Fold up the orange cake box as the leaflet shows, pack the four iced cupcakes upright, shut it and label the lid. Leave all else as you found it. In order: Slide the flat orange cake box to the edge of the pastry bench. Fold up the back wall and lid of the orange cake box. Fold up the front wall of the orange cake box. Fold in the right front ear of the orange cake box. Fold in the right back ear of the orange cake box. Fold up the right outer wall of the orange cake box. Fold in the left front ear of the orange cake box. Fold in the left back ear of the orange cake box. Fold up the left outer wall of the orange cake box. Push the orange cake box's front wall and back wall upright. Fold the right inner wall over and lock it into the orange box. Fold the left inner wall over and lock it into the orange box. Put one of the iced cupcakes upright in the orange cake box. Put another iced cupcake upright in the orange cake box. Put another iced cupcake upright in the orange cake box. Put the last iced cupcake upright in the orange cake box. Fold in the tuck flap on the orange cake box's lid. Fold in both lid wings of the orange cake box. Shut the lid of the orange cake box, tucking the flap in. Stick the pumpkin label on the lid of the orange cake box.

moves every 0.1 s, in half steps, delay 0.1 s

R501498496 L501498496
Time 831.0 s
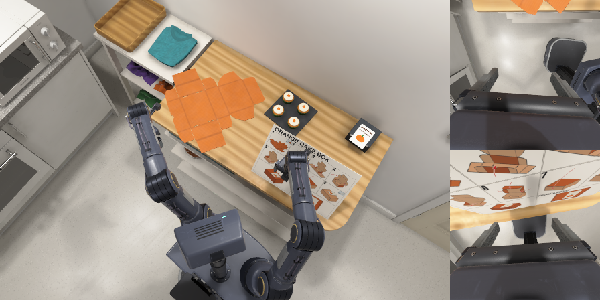C568 R571881371500600500576500435110e569797297 L425857411500600500576500435110e452791338

R501492496 L499492496
R499478496e500482500 L499478496e500482500
R499462497e500464500 L501460496e500464500
R499452497e500452500 L501450498e500452500
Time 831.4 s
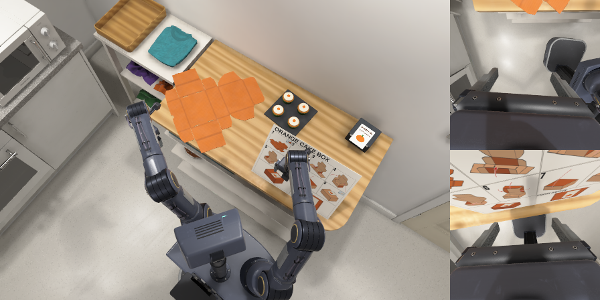C568 R571876371500600500576500435110e569793296 L425853411500600500576500435110e452787337

R501454498e499454502 L501452498e500454500
R501460496e499456502 L499460497e499456502
R501476496e499472502 L499476496e500470500
hold
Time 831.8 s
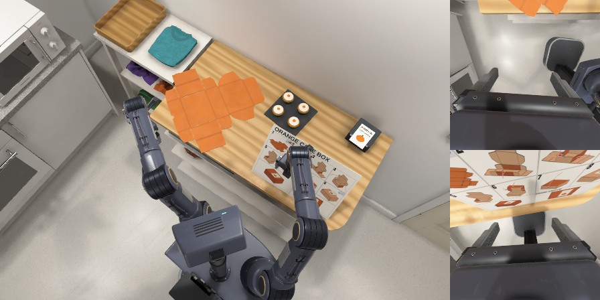C568 R571869371500600500576500435110e569785297 L425845411500600500576500435110e452779338

hold
hold
hold
L501498496
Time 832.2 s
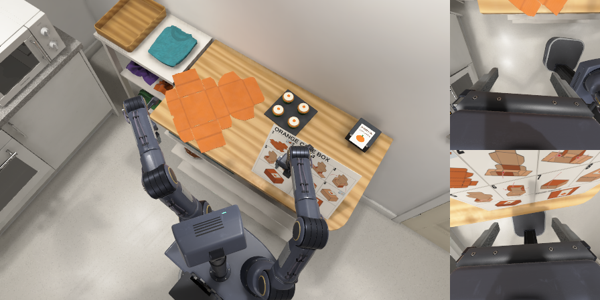C568 R571869371500600500576500435110e569785297 L425846411500600500576500435110e452779337

B500502500
B499508501
B498515502
R496498499 B496523502
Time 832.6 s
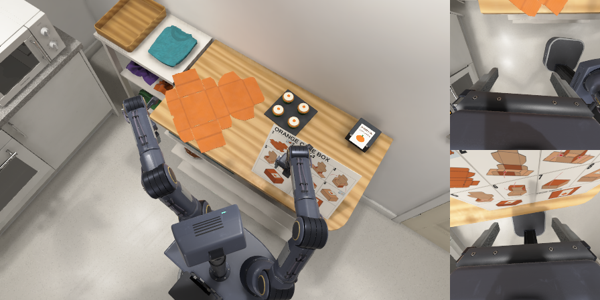C568 R569869373500600500576500435110e567785298 L423845412500600500576500435110e450779339

B495530503
B494537504
B493544505
B492549505
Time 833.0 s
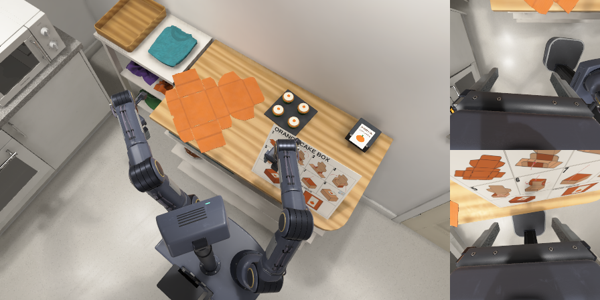C568 R556869381500600500576500436110e554785307 L409845418500600500576500436110e437779346

B491555505
B490560506
B490563507
B489568507
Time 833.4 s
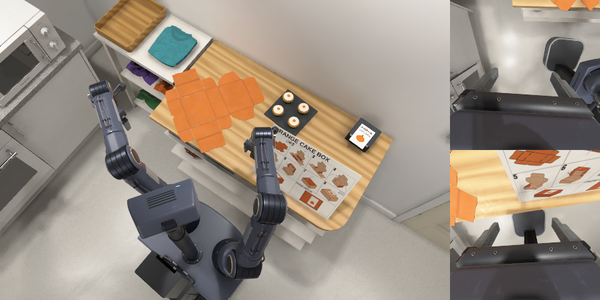C568 R533869394500600500578500437110e533785320 L386846430500600500578500437110e415779358

B489570507
B488574508
B488575508
B488576508
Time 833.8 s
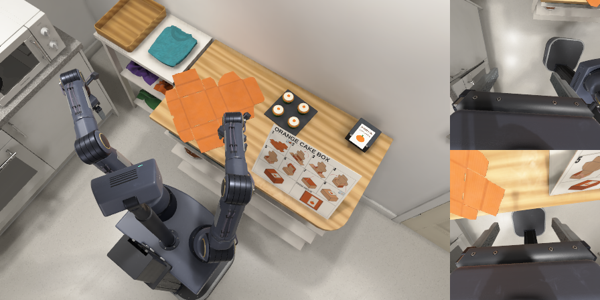C568 R505869411500600500579500439110e507785336 L357846443500600500579500439110e388779371

B488577508
B488574508
B488574507
B489570507
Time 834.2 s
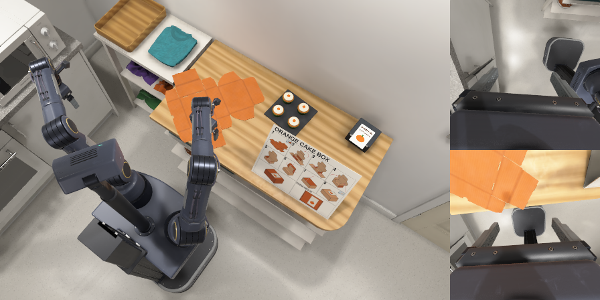C568 R475869427500600500580500440110e479785353 L326846456500600500580500440110e359779385

B489569507
B489564507
B490561506
B491556506
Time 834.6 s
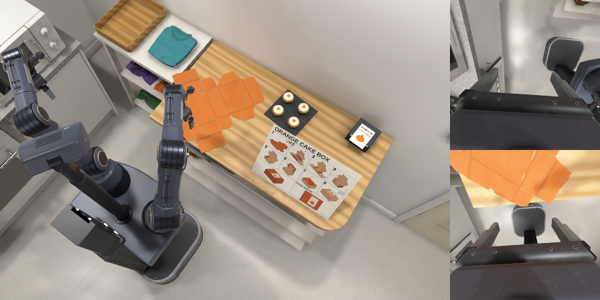C568 R449869441500600500581500442110e454785367 L300846467500600500581500442110e334779396

B492550505
B493545505
B494539504
B495531503
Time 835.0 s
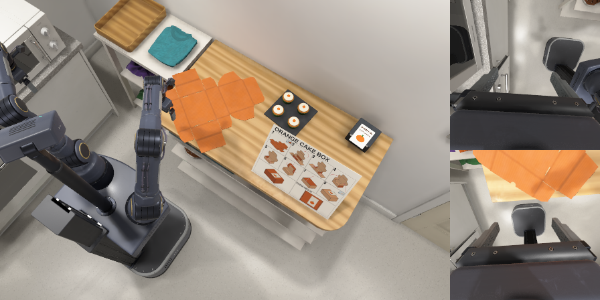C568 R430869450500600500582500443110e437785376 L281846474500600500582500443110e316779404

B496524502
B498517502
B499510501
hold
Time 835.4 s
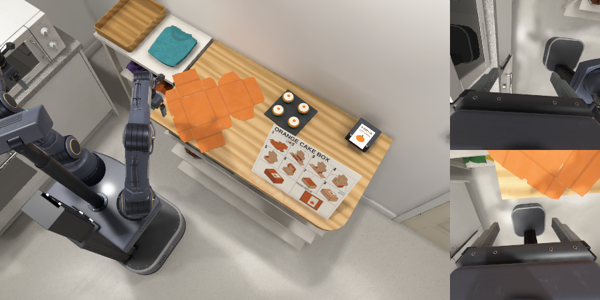C568 R423869454500600500582500443110e430785380 L273846477500600500582500443110e309779407

hold
hold
L499498497
hold
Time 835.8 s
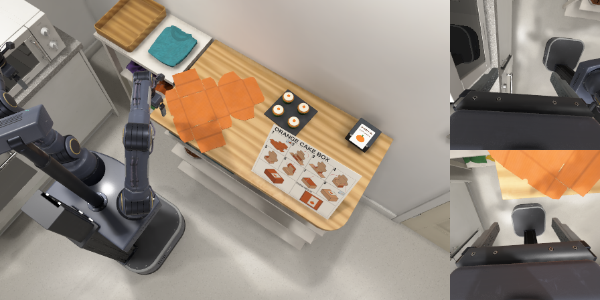C568 R423869454500600500582500443110e429785380 L274846477500600500582500443110e308779407

hold
hold
hold
E494501
E475504
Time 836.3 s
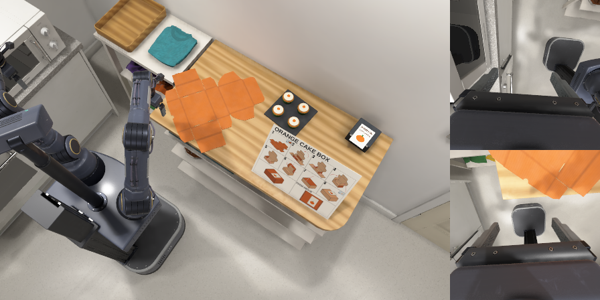C568 R423869454500600500582500443110e429785380 L273846477500600500582500443110e308779408

E444509
E409514
E379519
E358522
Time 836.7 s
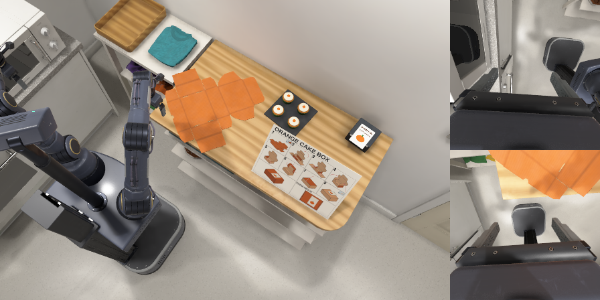C568 R423869454500600500582500443110e429785380 L273846477500600500582500443110e308779408

E349524
E353523
E370521
E398516
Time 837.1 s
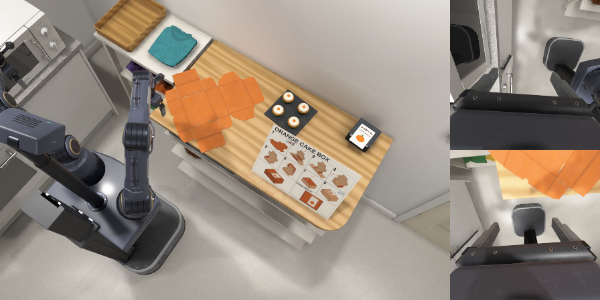C568 R423869454500600500582500443110e429785380 L273846477500600500582500443110e308779408

E434511
hold
hold
hold
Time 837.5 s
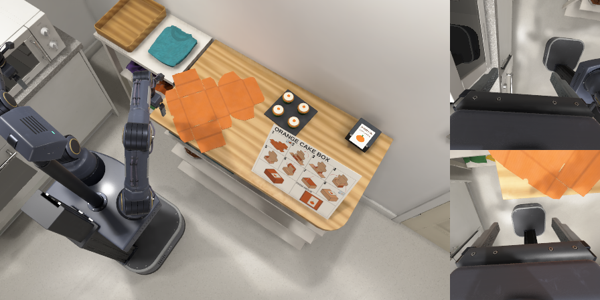C568 R423869454500600500582500443110e429785380 L273846477500600500582500443110e308779408

hold
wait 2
R545522484506512510460 L550514496501504499480
R590544471514524519460 L601530496504510496500
R620558463518532527460 L632538495504512496500
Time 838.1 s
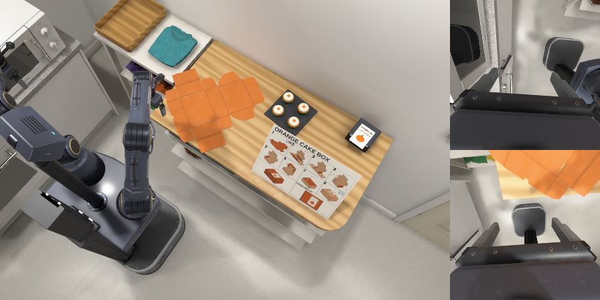C568 R428872453496600502579505439109e435785377 L279848477501600500581499442110e308779403

R615556465518532527460 L628536494504512496500
R613558467517532525460 L625540496505512493500
R610556467518532524460 L623540498505512493500
R611556466518532524460 L625540496505512493500
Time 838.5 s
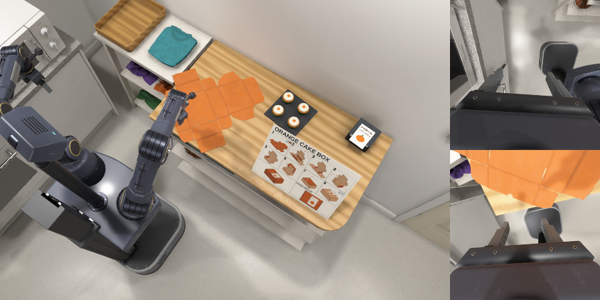C568 R452884446480596518561526425052e449788370 L306856477504600503576499435090e307779399

R613556464518532524460 L625538496503512495500
R611556466518530524470 L622538496503512495500
R611556466518530524500 L625540496505512493500
R608554468518530524500 L626540498505512493500
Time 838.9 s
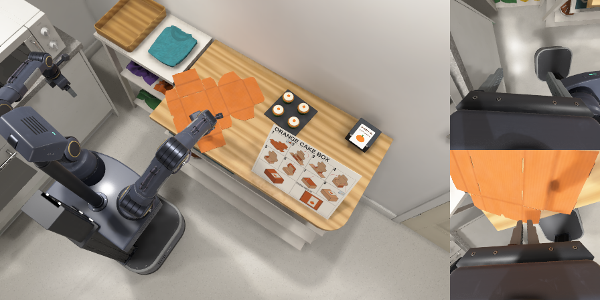C568 R475896440469588535537545419000e465796365 L331864477508600505570498429090e306779404

R595548472516528521500 L623538498505512493500
R571536477512520516500 L626540498505512493500
R542520487506512510500 L625540496505512493500
R517508493 L623540498505512493500
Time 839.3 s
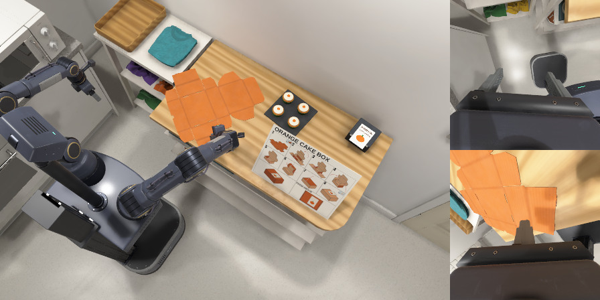C568 R492905435465580549516557419000e476805362 L357873476512599508564498423090e308781418

R503502497501502501500 L622538499503512495500
L623538500503512495500
L623540498505512493500
L623540498505512493500
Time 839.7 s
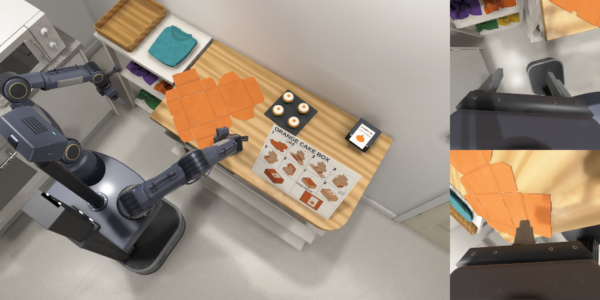C568 R494906434465579550514558420000e477805361 L383881476516598508557498418090e318784436

L623538498505512493500
R499498499 L620538500505512493500
L623538500505512493500
L626540501506512495500
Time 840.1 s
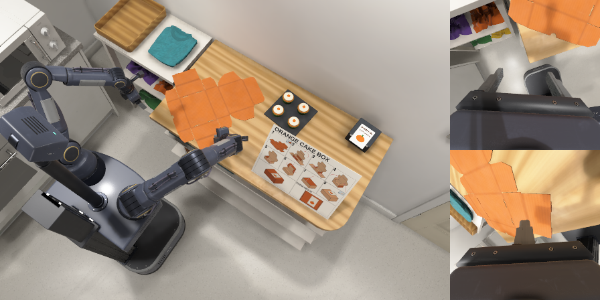C568 R494905434465579550514558420000e477805361 L409890476521597509550498413090e337791449

L622538502506512495500e597550543
L620540500505512493500
L619538502505512493500
L610534501506512495500
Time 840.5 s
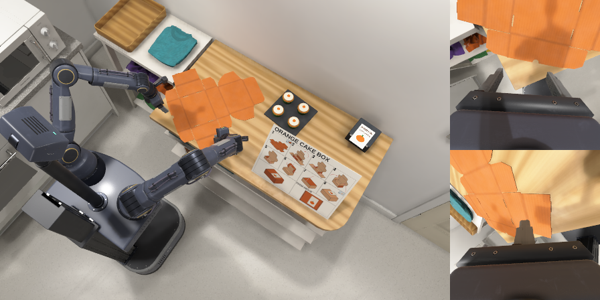C568 R494905434465579550514558420000e477805361 L434898475525596510542498409090e356802456

L599530500504510496500
L569522503504506496500
L544514504502504496500
L530508503502504496500
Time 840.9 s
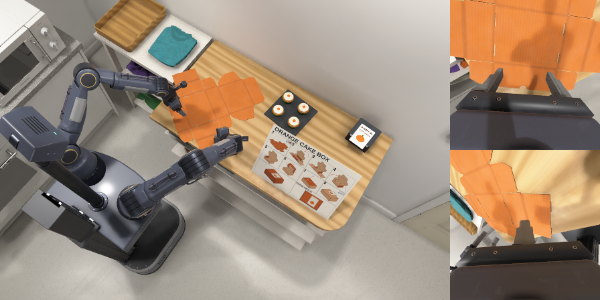C568 R494906434465579550514558420000e477805361 L453904475528595511536500407090e369810457

L525508502
L517504501
hold
hold
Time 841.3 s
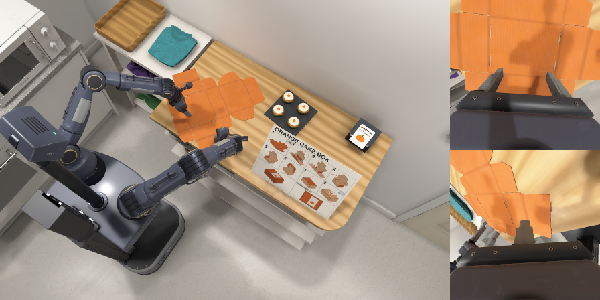C568 R494905434465579550514558420000e477805361 L458905475529595511535500406090e372812457

hold
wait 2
R494496500 L494498500
hold
hold
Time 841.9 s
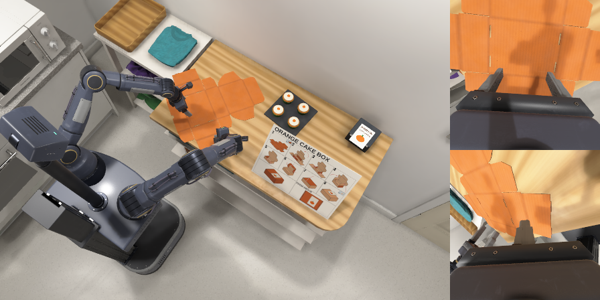C568 R494905434465579550514558420000e476805361 L457905476529595511535500406090e372812457

hold
R489534499 L511538512
R480566499 L523572523
R484564500 L520572520
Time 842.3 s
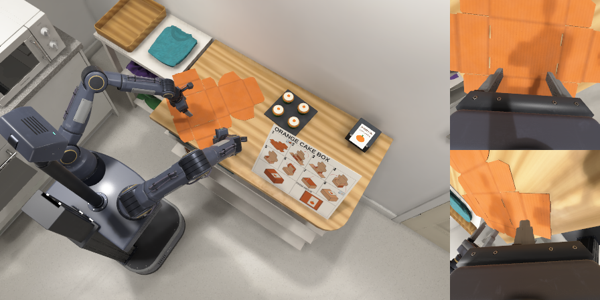C568 R492912434465579550514558420000e479808363 L460913478529595511535500406090e376818459

R494536500 L507538507
R497518497 L496518498
R496514498 L496514498
R497510500
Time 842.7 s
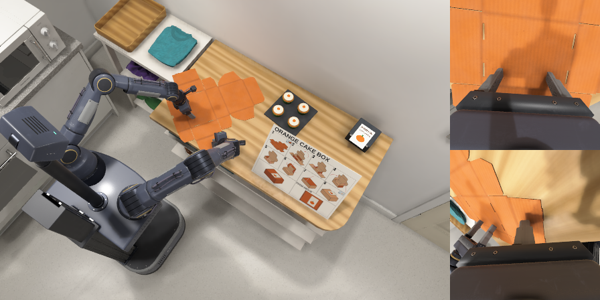C568 R491918434465579550514558420000e481812364 L461919479529595511535500406090e378822460

L499506501
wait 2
R497504500 L497508500
R497506500 L495508497
R497506503 L477508483501488499500
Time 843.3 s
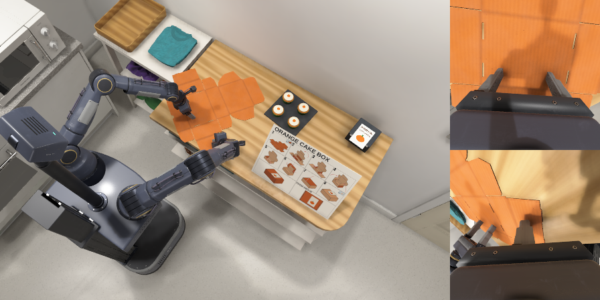C568 R491918434465579551514558420000e481812364 L461919479530595511535500406090e378822460

R496504504 L454508466501476499500
R494504508 L439510455501470499500
R491504511 L439510455503470500500e503448452
R488504513 L439510455503470500500
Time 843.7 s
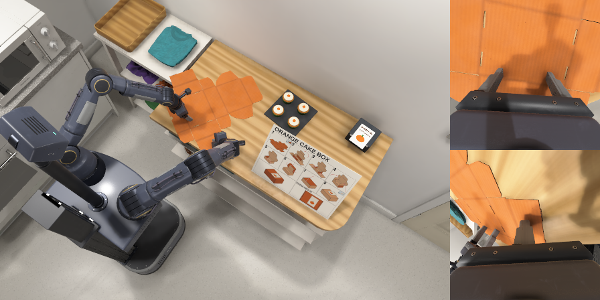C568 R491918435465579551514558420000e481812364 L453919473530594517550500413090e377811452

R483506517 L440510457503470500500
R479506519 L437510457503470500500
R478506520 L440510457503470500500
R475506520 L442510458503470500500
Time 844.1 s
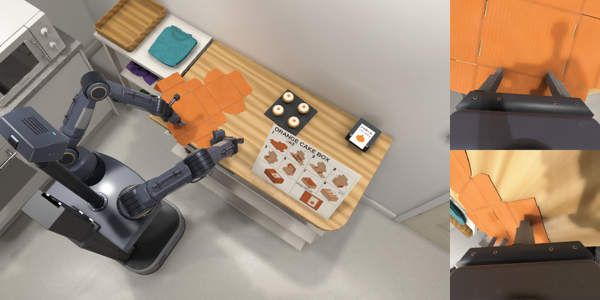C568 R489918438465579551515558420000e481812366 L443919465528593525567500426090e380801437

R475506520 L443510460501470501500
R475506517 L451510466500476500500
R479506513 L460510476500482500500
R485504508 L475510487
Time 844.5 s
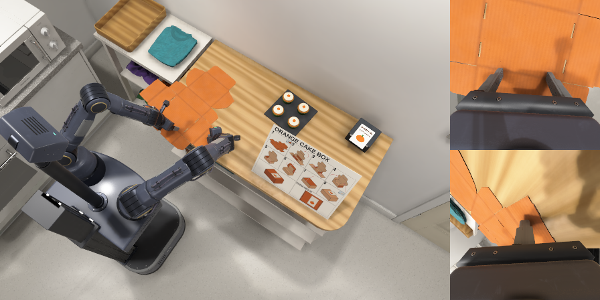C568 R485918442465579551514558420000e480812368 L434919458524592532580500440090e384797422

L485510495499496501500
hold
hold
R496504504 L498510491
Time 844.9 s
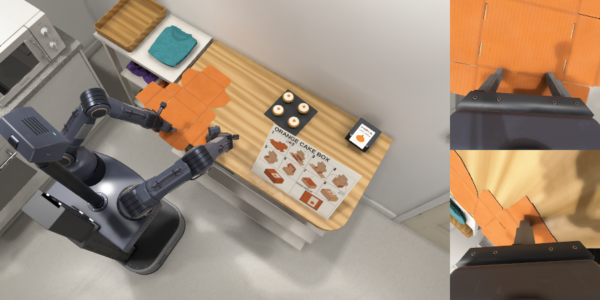C568 R484918442465579551514558420000e479812369 L432919457524591533581500442090e384797420

R495504507 L504510486
L507510483
R494504508 L507510483
L504510486
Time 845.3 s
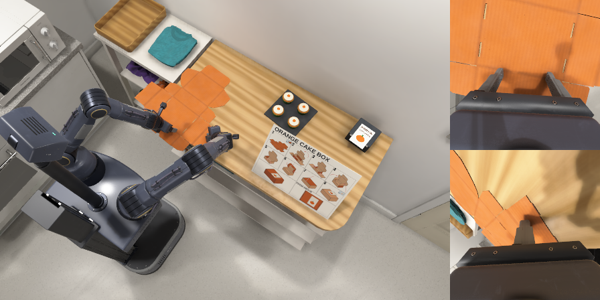C568 R484918443465579550514558420000e479812369 L433919456523592533582500443089e384797420

hold
hold
hold
L503494497499502501500
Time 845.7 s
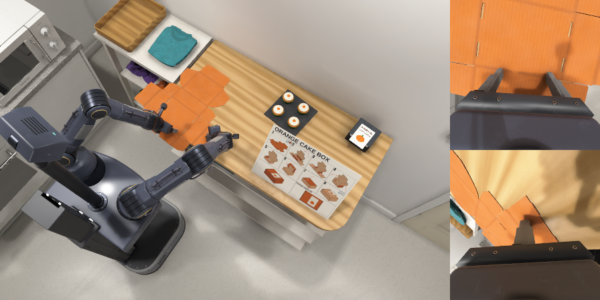C568 R484918443465579550514558419000e479812369 L433919456523592533582500443090e385797419

L504484507
R494504502500500500500 L505486536500506500500
L507496553500510500500
L505512541500508500500
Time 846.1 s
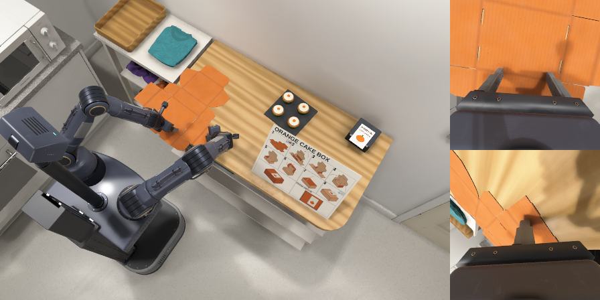C568 R484918443465579551514558420000e479812369 L434917460523592532580500440090e381797427

L500520516
R494504500 L499514499
R496504498 L498510494
R501504489 L498510480499498501500
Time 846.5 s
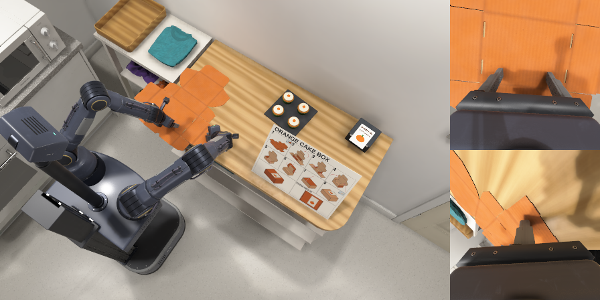C568 R484918443465579551514558420000e479812369 L435919463524592531579500438090e382799429

R508504479 L501510465499494501500
R512506474 L501510453499492501500
R512506474 L500510455499492501500
R508506479 L499510466
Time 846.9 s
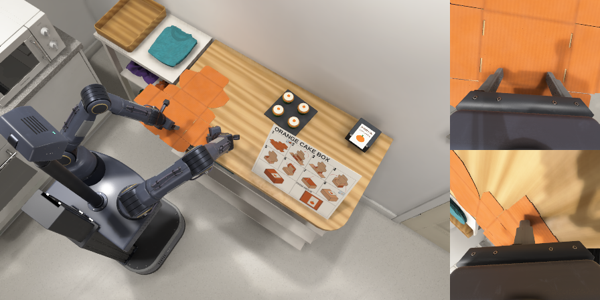C568 R485918441465578551514558420000e480812367 L436919458523592532581500442089e385798422

R505506485 L497510476499498501500
hold
L496510490
hold
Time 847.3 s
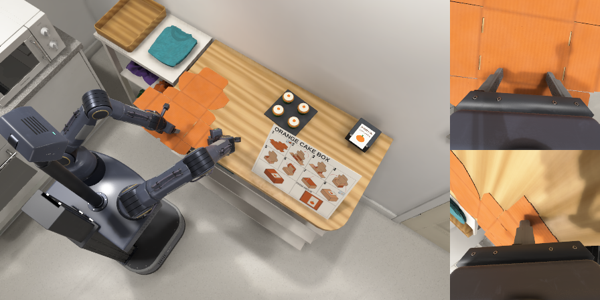C568 R486918439465578551514558420000e480812366 L436919455523592533582500443090e386798419

hold
L498510494499500501500
R503478500498506510500
R507432507500518530500
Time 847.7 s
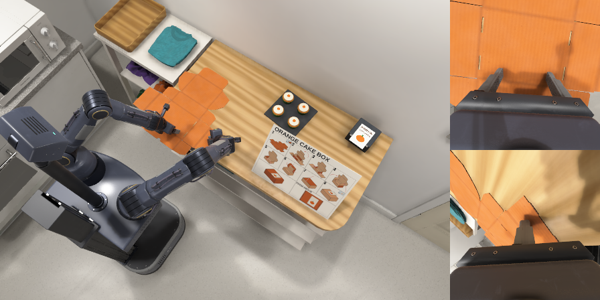C568 R486917439464578551512558420000e480812366 L436919455523592533582500443090e386798419

R508404525501528550500
R510416539503532561500
R517440555504536568500 L492510491
R523458565504538571500 L484508482
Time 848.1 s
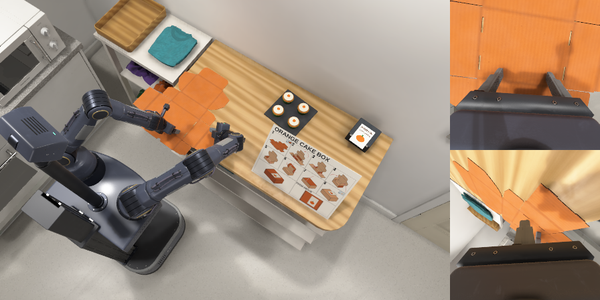C568 R489901446449559562471556422000e482814365 L436919455523592533582500443090e386798419

R527472572504538571500 L477510475499502501500
R531490574506538570500 L475514472
R534510574506538570500 L475516472
R535528573504538568500 L476516473
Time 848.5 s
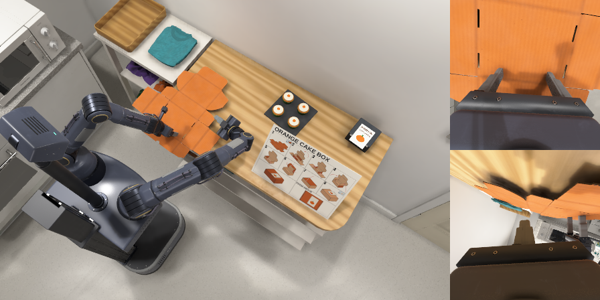C568 R496899461445530578430533437000e489830369 L433920450523592532581500442090e386797413

R534534569505538565500 L483510481
R530532559504532555500 L489504488
R522522540503524540500
R509510519
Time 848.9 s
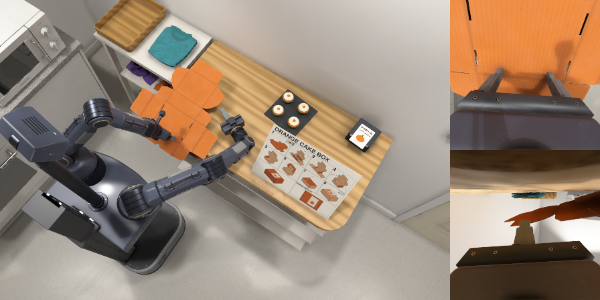C568 R502905473455508589411502455000e493848373 L431921447523592532582500442090e387797410

R501502504
hold
R497498500500500500500
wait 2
L497502500501500499500
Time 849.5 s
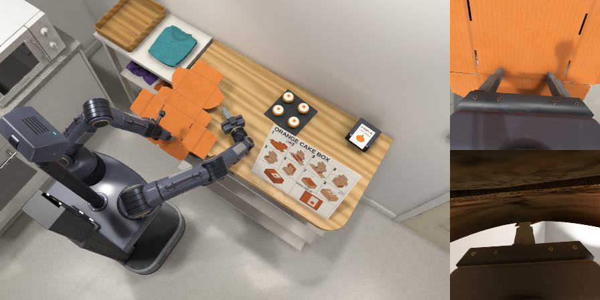C568 R503905473456507590410500456000e493850373 L431921447523592532582500442090e387797410

L496502498504500499500
L495504497506500498500
hold
L496502498501500499500
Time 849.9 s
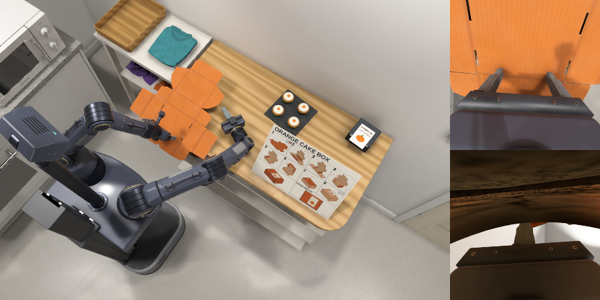C568 R503905473456507590410500456000e493850373 L430922447524591534582500442090e389798404

hold
hold
R480498523500494500500
R462498544500488500500
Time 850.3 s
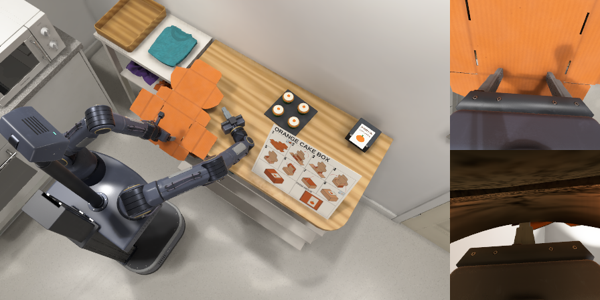C568 R503905474456507590410500456000e492850375 L430922447524591534582500442090e390798404

R453498558500486500500
R457498554500486500500
R462498547500488500500
R470498535499490499500
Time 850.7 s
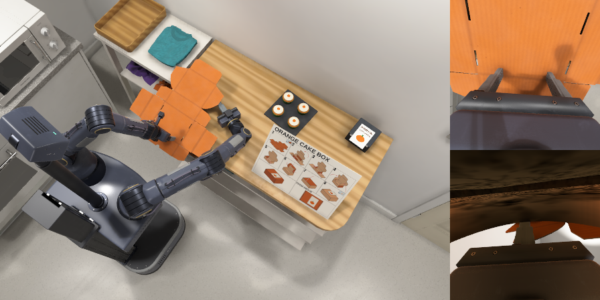C568 R495905485447507585415500447000e488855385 L430922447524591534582500442090e389798404

R483496517 L497494500
L497486503503500497478
L497464530516500488500
L499448557530502479500
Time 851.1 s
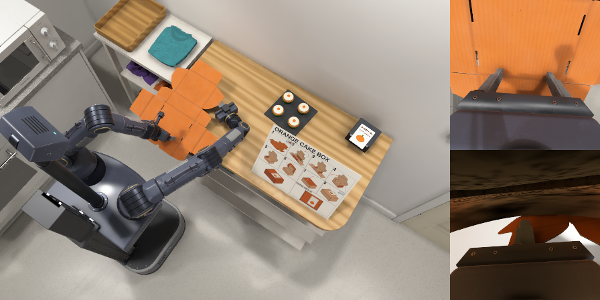C568 R492905489445508583417500445000e487856387 L430920448525590536581500442090e389798399

L504462582534502475500e556588355
L506492588531502478500e578632389
L505514563521502487500e565616437
L501518526e536570474
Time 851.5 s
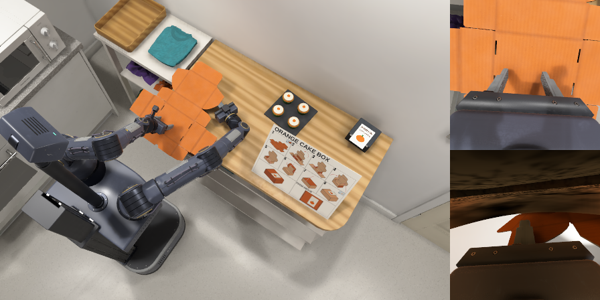C568 R492905488445507583417500445000e487856387 L431915463538576553581501441068e401817377

L497520505
L496520501
hold
R497498500
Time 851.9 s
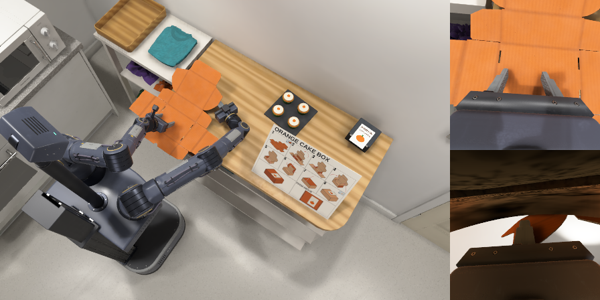C568 R492905488445507583417500445000e487856387 L432918465540574554580500440068e403823375

hold
hold
R487462488508482506500
R473426470515464511500
R459406448509460508500
